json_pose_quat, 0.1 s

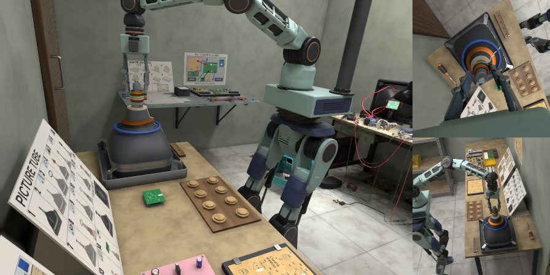R 637 -190 307, 0 1 -100, -95 33 1, 52. Base. Camera 857 801 480, -44 -83 -34, -89 45 6
{"arm": {"position": [0.637, -0.190, 0.307], "rotation": [0.000, -0.580, 0.814, 0.003], "gripper": 0.052}, "base": [0.000, 0.000, 0.000]}

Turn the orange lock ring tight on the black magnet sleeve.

{"arm": {"position": [0.637, -0.190, 0.308], "rotation": [-0.001, -0.746, 0.666, 0.003]}}
